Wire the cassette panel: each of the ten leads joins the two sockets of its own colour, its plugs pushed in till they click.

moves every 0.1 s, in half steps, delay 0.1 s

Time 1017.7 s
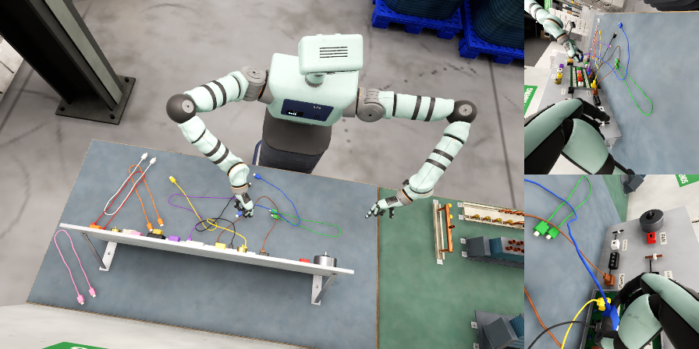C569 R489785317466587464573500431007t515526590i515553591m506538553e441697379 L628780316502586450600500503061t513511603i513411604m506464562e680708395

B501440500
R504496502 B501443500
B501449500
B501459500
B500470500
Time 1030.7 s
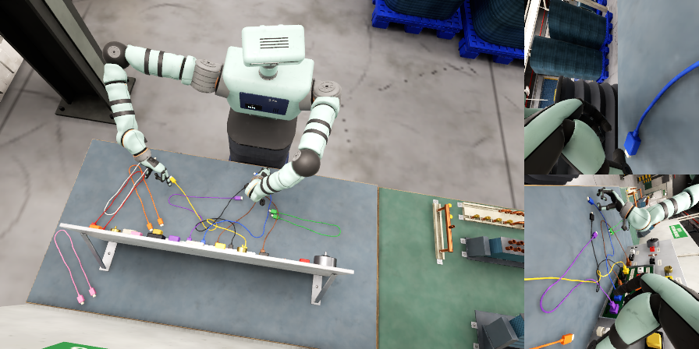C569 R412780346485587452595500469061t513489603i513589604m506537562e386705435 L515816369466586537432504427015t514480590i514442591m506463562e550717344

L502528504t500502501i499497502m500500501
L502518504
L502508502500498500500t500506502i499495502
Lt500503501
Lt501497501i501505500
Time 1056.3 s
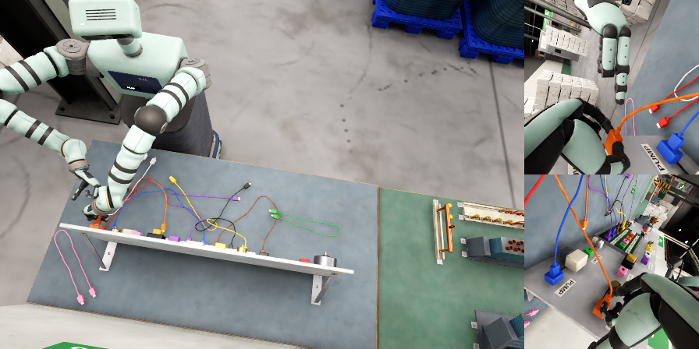C569 R353771320479534408597500478060t513490603i513588604m505537562e289707391 L366774303494591459599500486006t516474591i516448591m505462553e428696366

R504502472
R504502472 L502498500498500500500
R504502478 L504498500496500500500
R505502486 L504498500494500499500
R503500490 L502498500494500499500
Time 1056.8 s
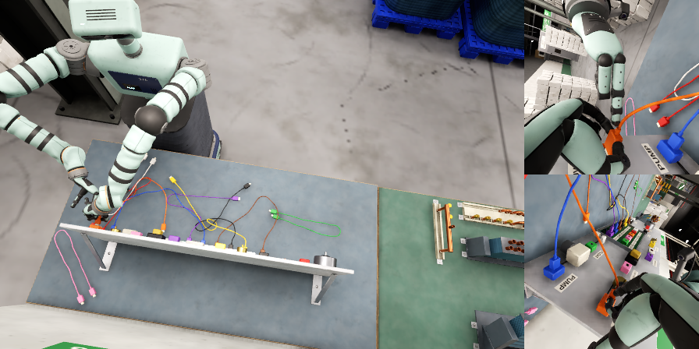C569 R354772313479534408597500478060t513490603i513588604m505537562e292709389 L366774303494591458599500486006t516474591i516448591m505462553e428695366

R501498490 L502498498e507510493
R499496488 L502498496e509514491
R497496486i500502499
R495496484 L502498496
R492498483 L502498496
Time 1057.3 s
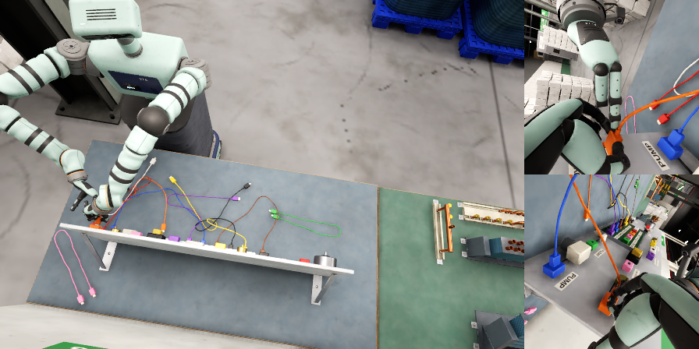C569 R354772310480534408598500479061t513490603i513589604m505537562e292710388 L366774302495590456599498486006t516474591i516448591m505462553e430696366

R492498481 L502498496t500480488i503517489e501512492
R492498481 L502500498t499484491i502515491e507510493
R495498484 L502498500t500482489i503516489
Lt501480487i504518487
Ri498497501 Li504519486
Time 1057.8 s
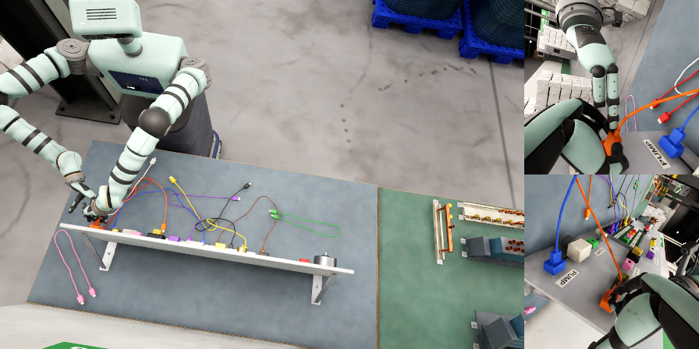C569 R353772309482534408598500480062t513490603i514591603m505537562e292711388 L366774301495590456599499486006t515474591i515448591m505462553e430698365

Ri497497501
Ri497496501 Lt501481488i504518488
Lt500485491i503514491m500500499
Ri497494502 L502498498t500489494i502510494
Ri497493502 Li502511494
Lt500486492i503513492
Ri497492502 Lt500484491i503515491
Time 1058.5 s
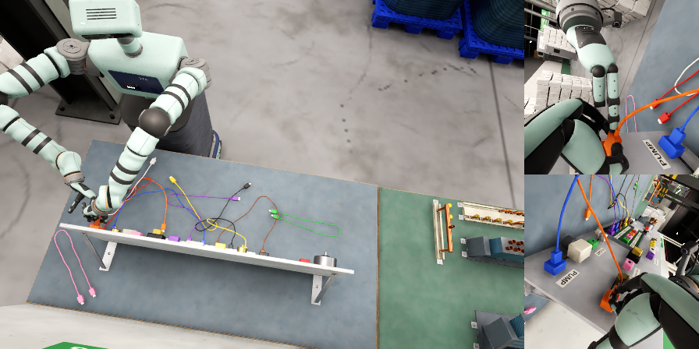C569 R352772309482534408598500481063t513489603i514593603m505537562e291711388 L366774301495590456599499486007t515474591i515448591m505462552e430698365

Ri497491503 Lt501482489i503516489m500500501
Lt501480488i502518488
Ri497490503 Lt501489495i501510495
Ri497490503 Lt501500500i501501500m500500499
Ri497490503 Lt501501500i501499500m500500499
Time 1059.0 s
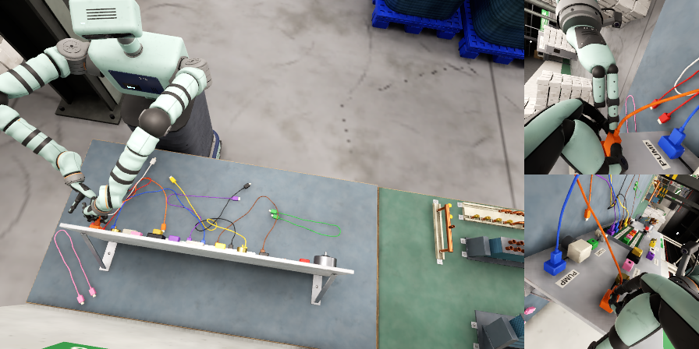C569 R353772309482534408598500481062t513489603i513591603m505537562e292711388 L366774302495590456599499486006t514474591i515448591m505462553e430698365

Ri497489503 Lt500502500i501498500
Lt500502500i501498500
Ri497489503 L502500500t500503500i501497500
Lt499504500i500497500
Ri497488503 Li499497500m500501503
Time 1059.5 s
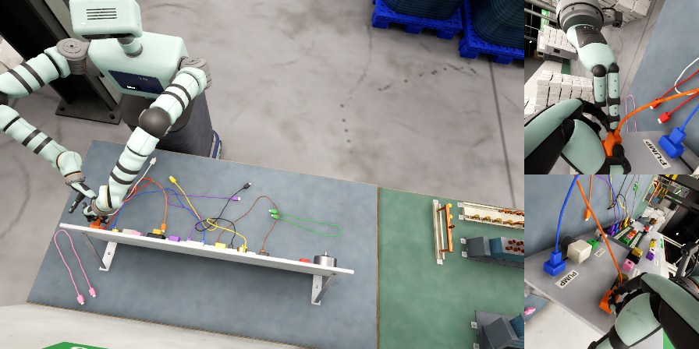C569 R353772309482534408598500481062t513489603i513591603m505537562e292711388 L366774301495590456599499486012t515477591i517445591m505462552e430698365

Li498498500m500501505
Li498499500
R496496496i497487503e510490495 Lm500500505
R498490518 Lt500499500i499500500m500500505
R498484542 Lm500500505
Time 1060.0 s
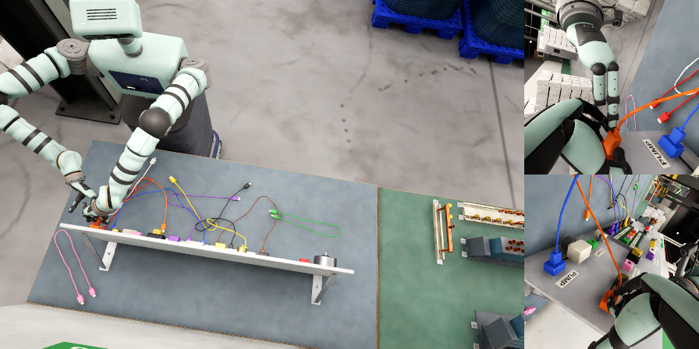C569 R353772310481534408598500480060t513489603i512586604m505537562e292710388 L366775301495590456599499486015t514480591i515442591m505463558e430698365

R497480562i500500501 Li499500500
R486478571504502500500i502508498 L503492512
R468484575510502497500i502509498e466470545 L506490520e510498495
R467490559510502497500i502507498e460492546 L505492516
R484496527506502499500e455538534 L503496508
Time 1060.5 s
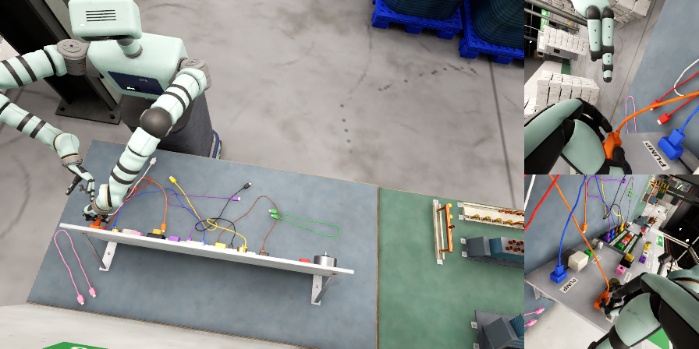C569 R347768326479538410597500478059t513490603i512585605m505537562e285704397 L366774303495590456599499486014t514479591i514442591m505463562e432696365

Re458570526
Re466574521
Re474572520
Re478576520
Re484578519
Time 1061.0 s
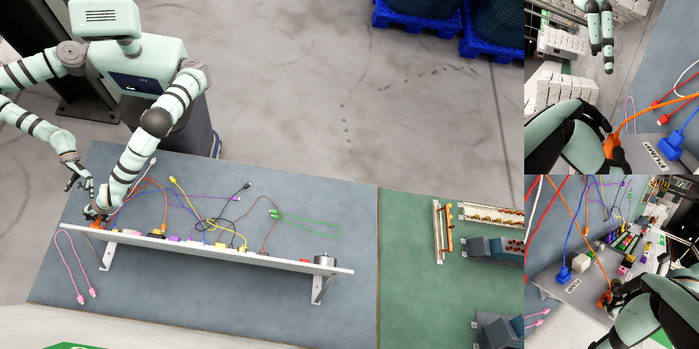C569 R346769328479541411597500477060t513490603i513588604m505537562e273723406 L366774303495590456599499486014t514479591i514442591m505463562e432696365

Re490582519
Re496582518
Re500586520
Re508592519
R504494502e516598521
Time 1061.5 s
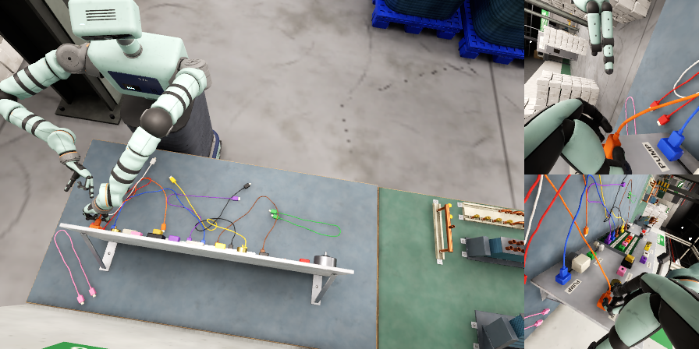C569 R346769328479541411597500477060t513490603i513588604m505537562e271741410 L366774303495590456599499486014t514479591i514442591m505463562e432696365

Re526602520
Re538606521
Re554610521
Re568610520 Lt500501500i500499500
R477500518506502499500e537570531 L507488513t500504500i500496500
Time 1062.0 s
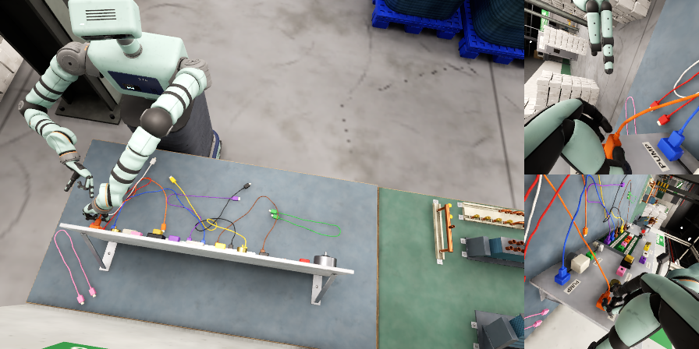C569 R346768328479541411597500477060t513490603i513588604m505537562e280769416 L366774303495590456599499486014t514479591i514442591m505463562e432696365

R437508543520504496500e474502552 L513476529
R413510560528504494500e434454568 L527464534
R403512562529504491500e426434575 L547460530
R403514560531504491500e432426578 L574464520500502500500
R405514558531504491500e443420579 L599472510498502502500
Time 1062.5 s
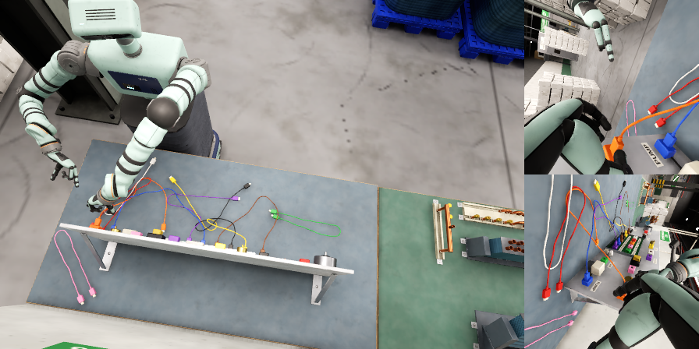C569 R326773341480560422597500475060t513490603i513588604m505537562e273769432 L374767310495589455599499486019t514483591i514438591m505463562e439687368

R404514556531504491500e454418578 L607490505
R405514558534506493500e468424571 L601514503498500500500
R406514556532506493500e481438560 L586546501
R412514552527504492500e490454547 L570576500500500500500
R431510540522504494500e495470531 L560592499498502500500
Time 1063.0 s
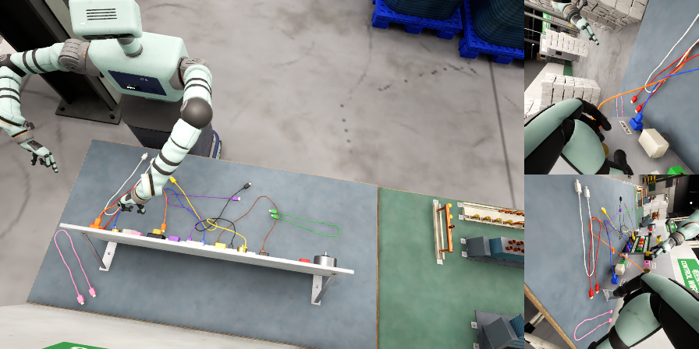C569 R299778357483581444596500471060t513490603i513588604m505537562e262750454 L399772311494588453599500486020t514483591i514438591m505463562e463686368

R454504526516502497500 L558600497
R477500514510502499500 L550602494498500500500
L538604493496500502500
L525598492
L513588493
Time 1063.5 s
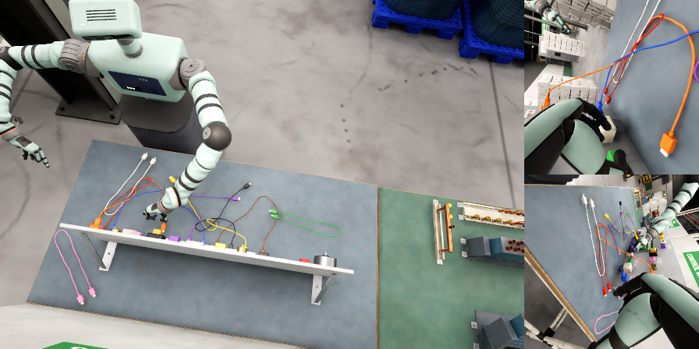C569 R290780362485587452595500470060t513490603i513588604m505537562e261745459 L412801309493587452599500485020t514483591i514438591m505463562e477710362

L504564496498500500500
L500538498
L500518500498500500500
hold
hold
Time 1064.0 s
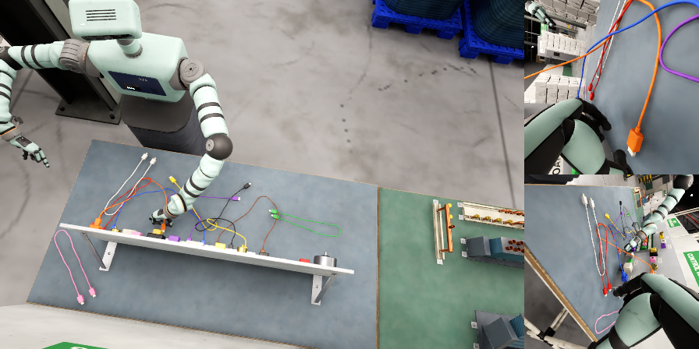C569 R290780362485587452595500470060t513490603i513588604m505537562e261745459 L413814307493587451599500484020t514483591i514438591m505463562e477725361

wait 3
L500496504
hold
hold
Lt500499500
L500506500500490502500t500498499i500502499
L500518500500478504500t500490497i501509497m500500499
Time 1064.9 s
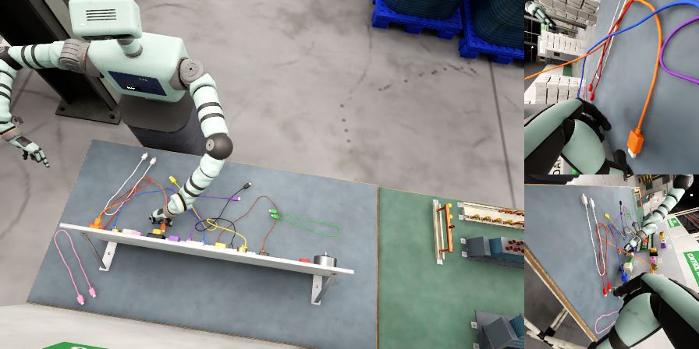C569 R290780362485587452595500470060t513490603i513588604m505537562e261745459 L412814308492587451599500485020t514483591i514438591m505463562e477725361

L500530502500474504500t500498500i500501500m500500501
L500536502498476502500t501491498i501508498m500500499
L500532502498486502500t500503502i499498502m500500501
L500520502t500499499i500504499m500500499
L502508502500498500500t499505501i499496501m500500501
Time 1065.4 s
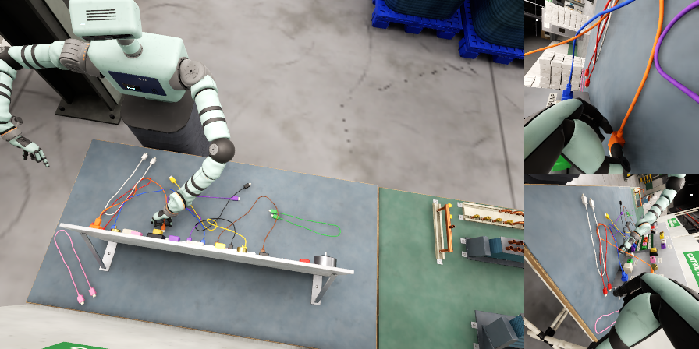C569 R290780362485587452595500470060t513490603i513588604m505537562e261745459 L412822307500587450600502504009t514475589i515445590m505463562e479735362

Lt500503501
Lt500504502i499496502
Lt501499501i500501501
Lt501497501i500504501
hold
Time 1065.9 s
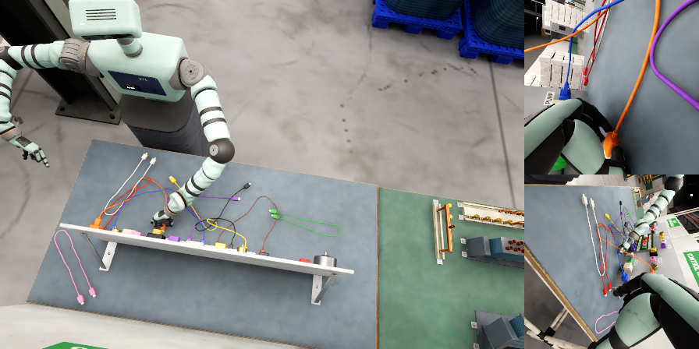C569 R290780362485587452595500470060t513490603i513588604m505537562e261745459 L412823308500587450600502505013t513478590i514443591m505463562e479736362

Lt501496500i500505500
Li501505500
Li501505500
Lt501499499i501503499
Lt502490495i502511494m500500498
Lt503482490i504517489m500500497
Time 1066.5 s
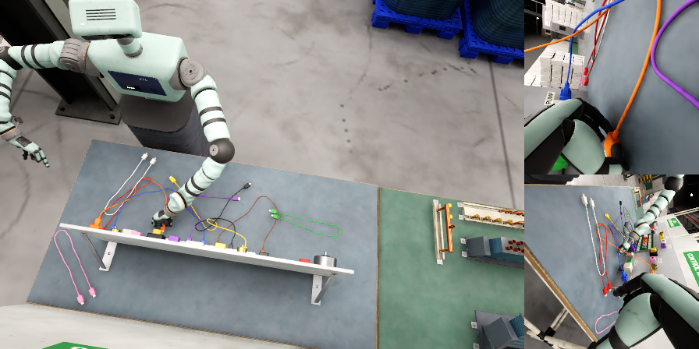C569 R290780362485587452595500470060t513490603i513588604m505537562e261745459 L412823307500587450600502505007t514475590i515447592m505463562e479736362

Lt503480489i504518488
Lt503479489i505520488m500500497
hold
Li505520487m500500497
Lt503479488
hold
Lm500500498
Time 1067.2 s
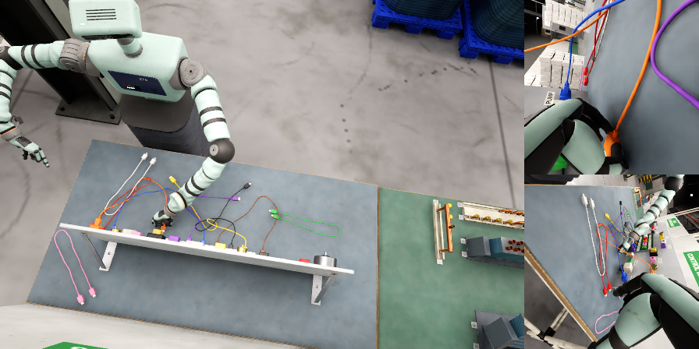C569 R290780362485587452595500470060t513490603i513588604m505537562e261745459 L412823308500587450600502505006t514474590i515448592m506463556e479736362

hold
L502500502
L502494502m500500498
L502484502
L499464508500502500500t502481489i504519488m500499498
L491444517500504500500t501485492i503515491m500499498
L481428534500508500500t501489495i502512494
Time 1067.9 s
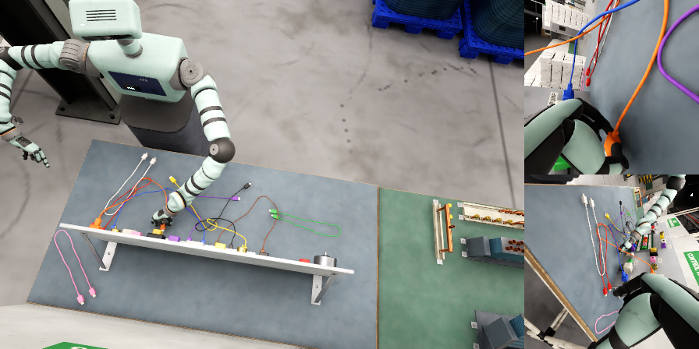C569 R290780362485587453595500470060t513490603i513588604m505537562e261745459 L412820308500587450600502504006t515474590i515448592m506463553e479732361

L472418549500510498500t501490495i502511494
L467412557500514498500t501487493i502513492
L463410563500514498500t501485492i503515490
L463416563500514498500t502483491i503517489
L469426555502514498500t502481489i504519487m500500501
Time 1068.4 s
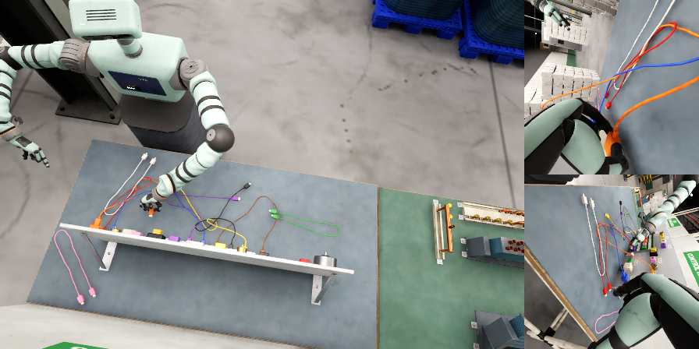C569 R290780362485587452595500470060t513490603i513588604m505537562e261745459 L403798321496586450600501494006t514474590i515448592m506462552e479711363

L477446540502510500500t503479488i504520485
L486464525500506500500
L495482512t503481489i504519487
Lt502485492i503516490m500500499
L502496502t501489494i502512493
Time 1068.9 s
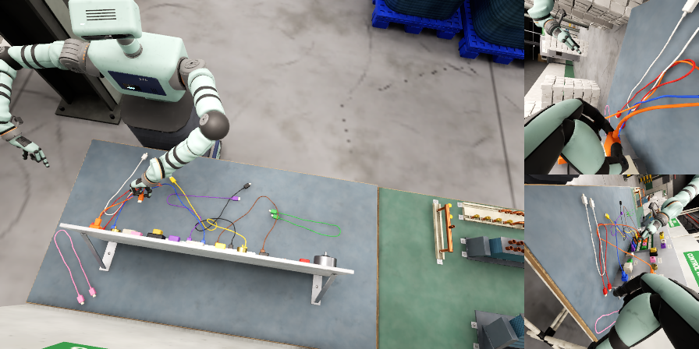C569 R290780362485587452595500470060t513490603i513588604m505537562e261745459 L397785330493586450599500486006t514474590i515448592m506462553e476698365

Lt501491495i502510494
hold
hold
B500507500
L502498502 B500518500
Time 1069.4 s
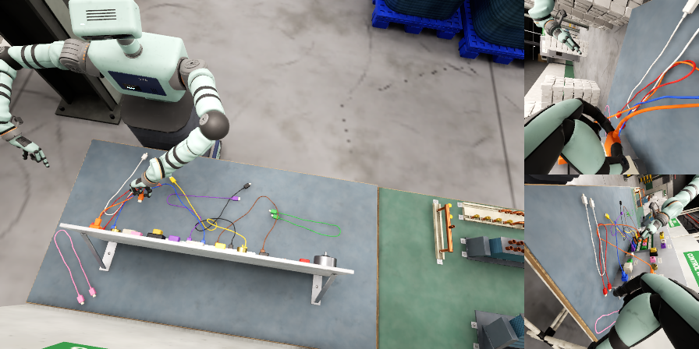C569 R290780362485587452595500470060t513490603i513588604m505537562e262745459 L397785330493586450599500486007t515474590i516448592m506462552e477698365

R508494501 B501530500
B501541500
B501550500
B501557500
B501561500
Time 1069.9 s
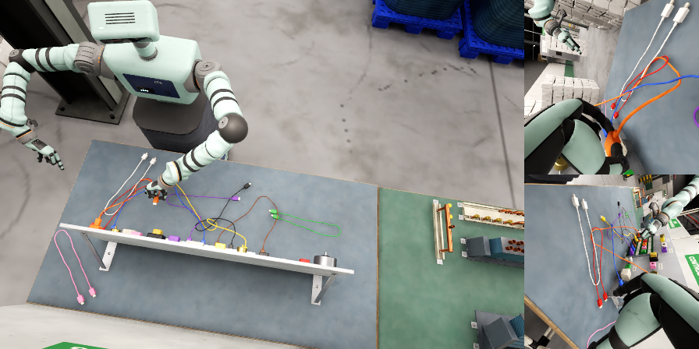C569 R308780359485587452595500470060t513490603i513588604m505537562e279744456 L416785327493586450599500486007t515474590i516448592m506462552e494698363

B501563500
B501562500
B501557500
B501551500
B501543500
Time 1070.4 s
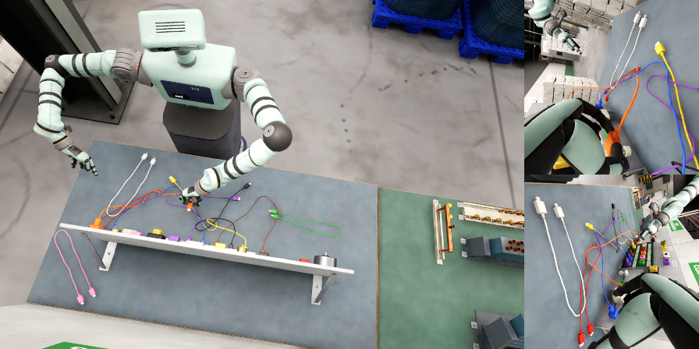C569 R342780354484587452595501470060t513490603i513588604m505537562e313745451 L449785322493586450599500486007t515474590i516448592m506462552e527698358

B501532500
B501520500
hold
hold
hold
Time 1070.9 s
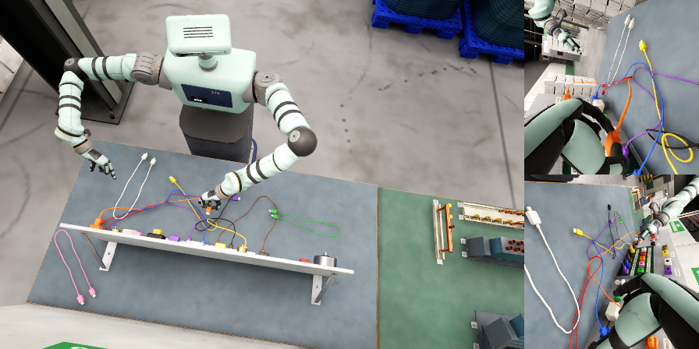C569 R358780352484587453595501470060t513490603i513588604m505537562e328745449 L465785319493586450599501486007t515474590i516448592m506462552e542698355

hold
hold
hold
R518496496498500502500 L513500489
R531498491494500503500 L518502474
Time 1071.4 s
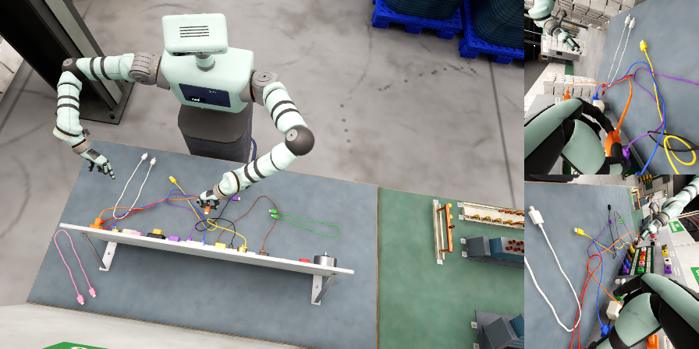C569 R357780352485587452595500470060t513490603i513588604m505537562e327745449 L464785320493586450599500486007t515474590i516448592m506462552e542698355

R555498483490498503500 L530506451
R578498475488498503500 L542510432
R596498470486498503500e508534447 L542510426
R608498467482498506500e514552435 L534508429t501490496i501511494m500500501
R611498464482496506500e524566426 L519506442t502487495i502513492
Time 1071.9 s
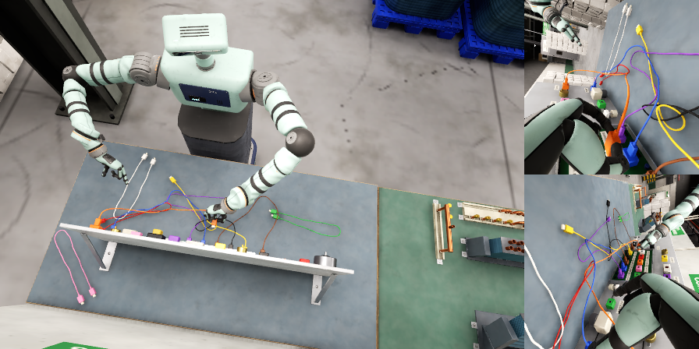C569 R373780346482582445596501471060t513490603i513588604m505537562e328749440 L472788305493586450599500486007t515474590i516448592m506462552e542700354

R609498465482496504500e537576419 L504502457t502485493i502515490
R607498465482498504500e551576417 L500496472t502486494i500514491
R610500467482498504500e563576416 L499496486t502490496i496510494m500500499
R612498466482496506500e573572417 L499496494t502491496i500510494
R611498464482496506500 Li502509495
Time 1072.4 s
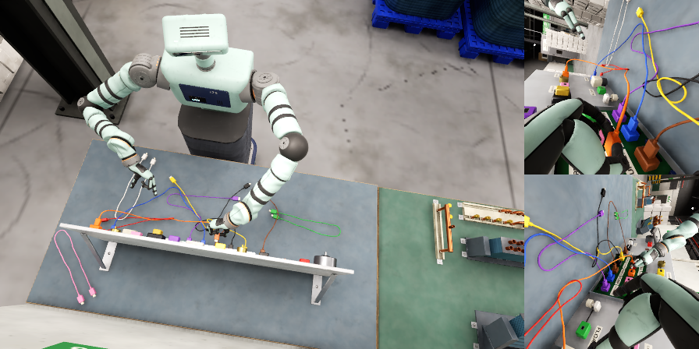C569 R403781335480571432596501472060t513489603i513588604m505537562e339768419 L474789294493586450599500486007t515475591i515449591m506462553e537703352

R611498464482498504500
R609500465482498504500
R607500465480498506500
R607500465480498506500
R605500465482496504500
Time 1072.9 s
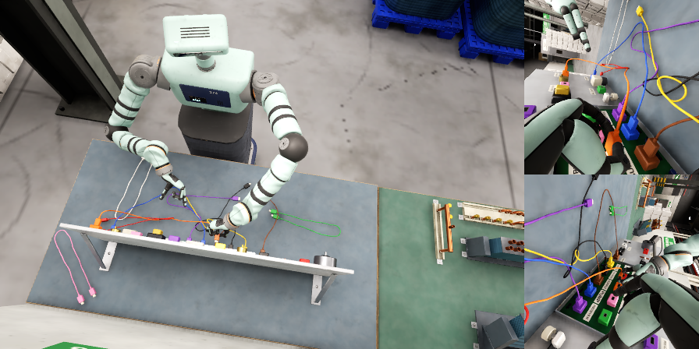C569 R433781324479557421597501474060t513490603i513588604m505537562e364782400 L474789293493586450599500486007t516475591i516449591m506462552e537703352

R599504463482496504500
R581508461482496506500
R563512459482498506500
R541516458484498503500
R523518460486496503500
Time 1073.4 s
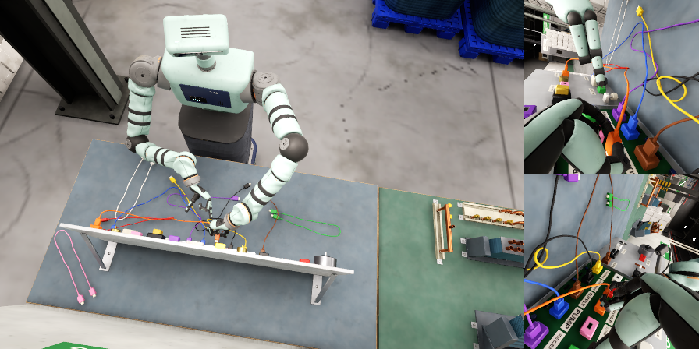C569 R459783312478541411597501476060t513490603i513588604m505537562e386785390 L474789293493586450599500486007t516475591i516449591m506462552e537703352

R509514469490498503500
R504508482494498501500
R501502494
R498500500498500500500
hold
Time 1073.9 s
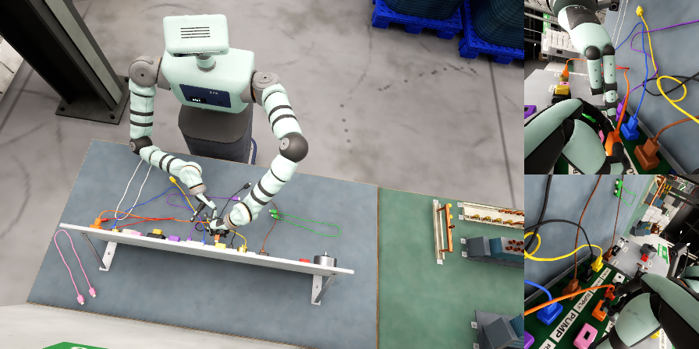C569 R461786306479535408598500478060t513490603i513588604m505537562e388784388 L474789293493586450599500486007t516475591i516449591m506462552e537703352

hold
hold
hold
R498496502 L498498504
R496496502
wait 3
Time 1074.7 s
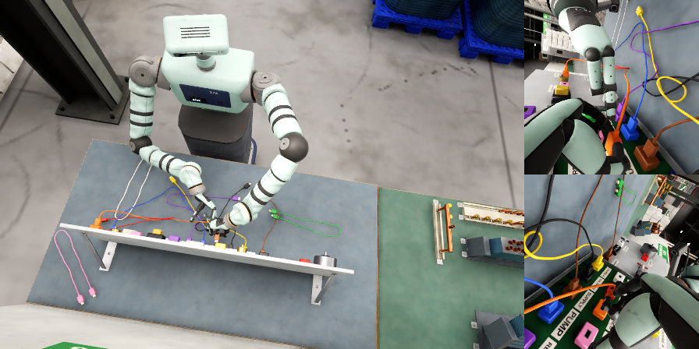C569 R461786306479534408598501478060t513490603i513588604m505537562e387784389 L474789293493586450599500486007t516475591i516449591m506462552e537703352

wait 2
L496496498500502496500t499490496m500500501
L493494493497502492500
L495492488495502492500
L495494488496502494500
L497496490
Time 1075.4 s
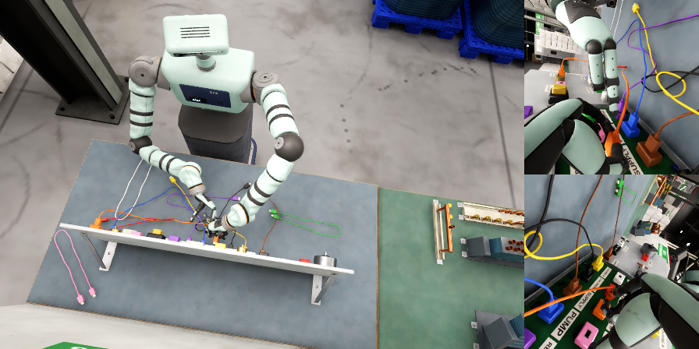C569 R461786306479534408598501478060t513490603i513588604m505537562e387784389 L473789291496586449599495485007t515475591i516448592m506462553e533701351

L497496492
L499496494
L499496494
Lt501489495i501511494
Lt501487494i501513493
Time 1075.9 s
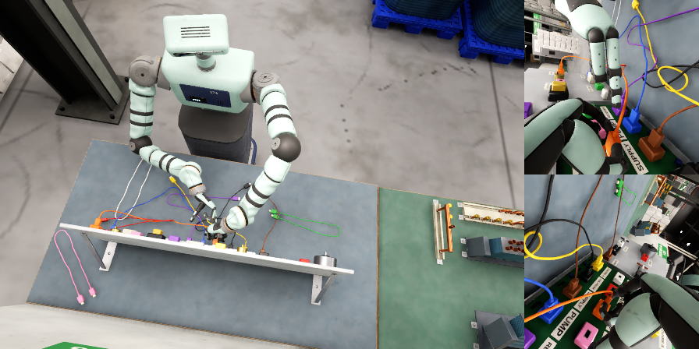C569 R461786306479534408598501478060t513490603i513588604m505537562e387784389 L473789289496585448599495484007t515474590i516448591m506462553e531702351

Lt501485492i502515491
L500498498t502483491i504516490
R500498500 Lt502480488i504519487
R499498490 Lt502479487i504520486
R496500478
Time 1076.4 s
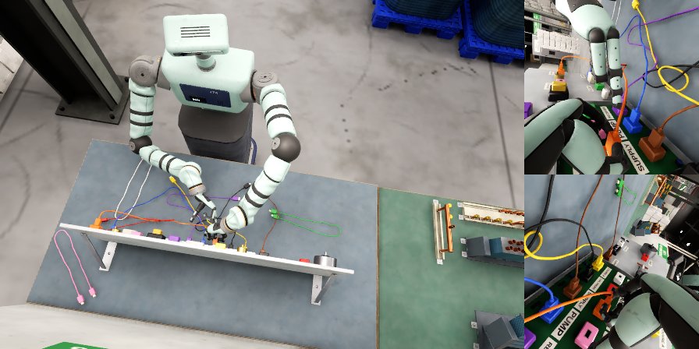C569 R461786305479534408598501478060t513490603i513588604m505537562e388784388 L473788289496585448599495484007t515474590i515448591m506462553e531702351

R498502472
R497502470 L500498500498500500500
R500500478 L500500500496500504500
R501500486 L500500500495500506500
R501500488 L500498498497500506500
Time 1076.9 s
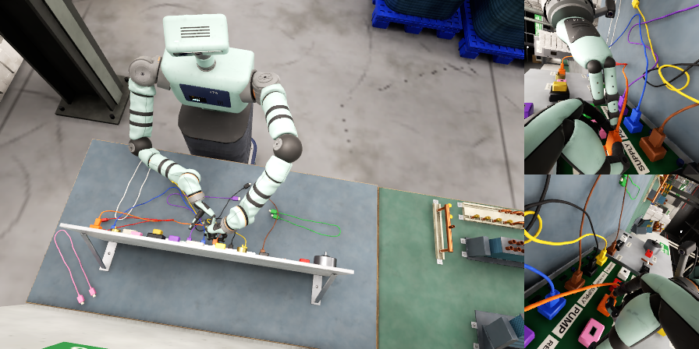C569 R460787298479534408598501478060t513490603i513588604m505537562e389781385 L473789289495584446599496484006t516474591i515448591m506462553e532703351

R499498490
R495498488i500503499 L500498496
R491498487
R491498485 L498498496
R490498481 Lt501481489i504518488
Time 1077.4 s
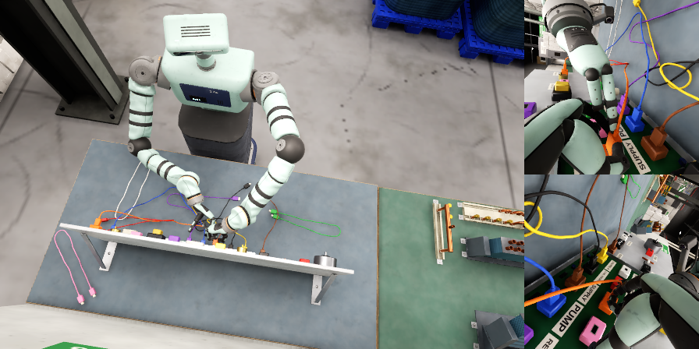C569 R460787296480534408598500479061t513490603i514590604m505537562e388779384 L473789288493584445599498484007t516474591i516449591m506462553e535705351

R490500479i498500500 L498498496t501478486i504519486
R490500479
R490500479i497497501 L498500496
Ri497496501m500499500
Ri496495502
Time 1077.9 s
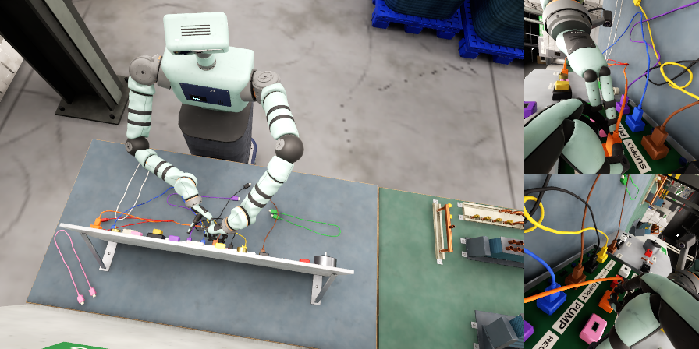C569 R459786295482534408598500481063t513489603i514593602m505537563e387778382 L473788288493584445599498485007t515475591i515449591m506462553e534705350

Ri497494502
Ri496493502
Ri496492502
R495498490 L500498502t501483490i503515490
R497494508i496491503 L502498502t500494497i501506497
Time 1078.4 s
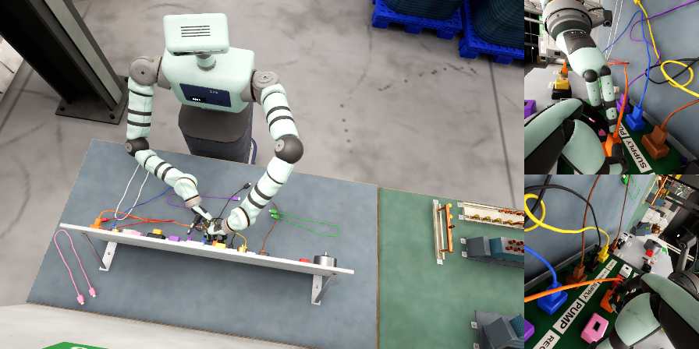C569 R459787294482534408598501481062t513489603i514593602m505536563e387778382 L473789287493584446599498485007t515475591i515449591m506462553e534705350

R499488530i496490503 Lt500501500i499500500
R500482552 L502498502t500502500i499499500
R500480566502506500500t500502501i501494501 L502494504t500503501i500498500
R499482564504512498500t500508501i502492494 L503494512t500503500i500498500
R503488556506518497500t500510498i502490489e524528526 L503494516t499504500i499495500m500500501
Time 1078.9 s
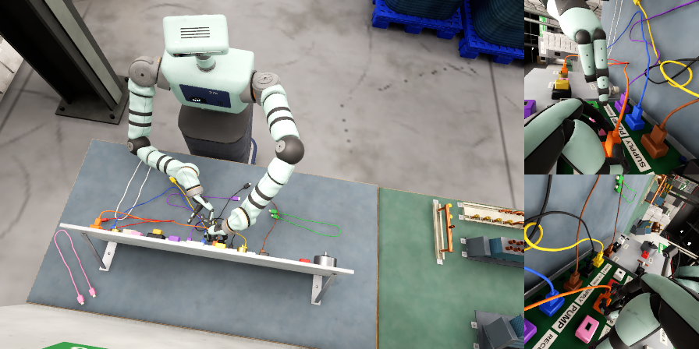C569 R459784305478535409597501477055t513491604i511580606m505536562e386783387 L473789287493584446599498484010t515477591i515446592m506462553e534705351

R503492534t500512493i502491486e495486488 L503494512m500501505
R503496514502504500500t500512488i501492491e460438449
Rt500511488i501491496e452410434 Lm500500505
Rt500511492i500497499e460396433 L496498502t500499500m500500505
Rt501509497i501496500e473390438
